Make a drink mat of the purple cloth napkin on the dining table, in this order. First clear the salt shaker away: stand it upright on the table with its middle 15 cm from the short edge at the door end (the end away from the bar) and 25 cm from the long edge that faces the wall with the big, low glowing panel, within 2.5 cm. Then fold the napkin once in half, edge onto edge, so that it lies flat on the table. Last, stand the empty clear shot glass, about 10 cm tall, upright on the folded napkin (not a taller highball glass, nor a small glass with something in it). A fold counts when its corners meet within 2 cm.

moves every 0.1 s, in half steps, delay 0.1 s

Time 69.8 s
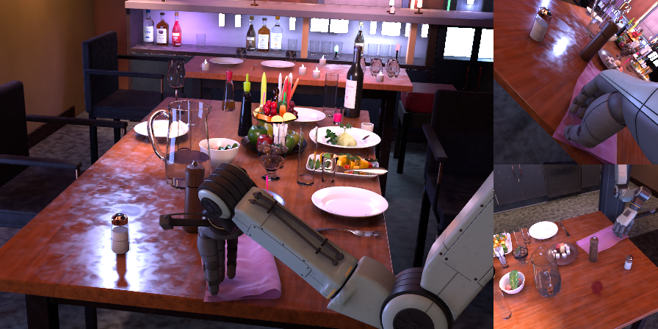C519 R486648517503600500494500600026t519534649i527579650m505579650r484580646e564622456

R501508502t500506500i500496500m500495500r500494500
R499502504
R499502504i500496500m500495500r500496500
R499502504t501504499i500499500m500499500r500497500
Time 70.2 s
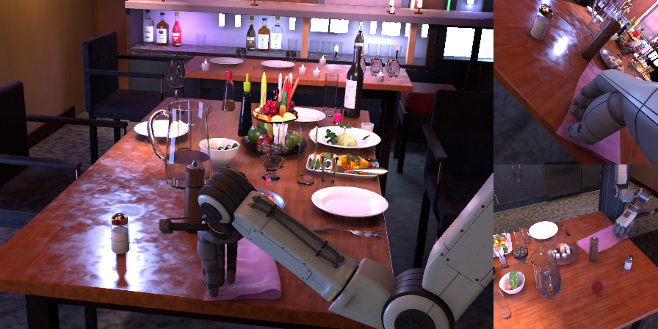C519 R486649518503600500494500600017t519539649i527575650m505574650r484574646e565622456

Rt501512497i500495499m500498499r500496500
R499502504t502518494i500491497m500496498
Rt501513496i500493498
Rt501504499i500497500m500498500r500498500
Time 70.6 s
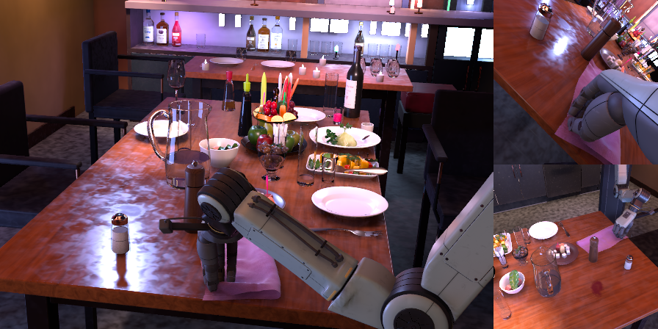C519 R486650519503600500494500600000t520552645i527569648m505570648r484570646e565622456

Rt500500501i500499500m500500501
Rt500498501i500499500r500498500
Rt500498501i500501500r500498500
Rt500497501
Rt500497501
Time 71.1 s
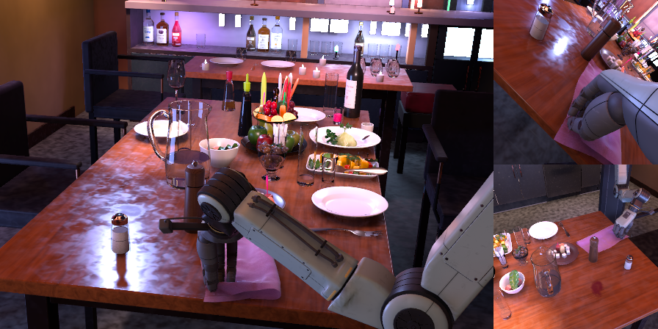C519 R486649519503600500494500600002t520549647i527570649m505570649r484567646e565622456

Rt500496501i500502501
Rm500501501
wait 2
R500500500t500499501
Rt500498501
R501500497t500495501i500503501m500503500r500504500
R501502496t500491500i500505500m500505500r500509500
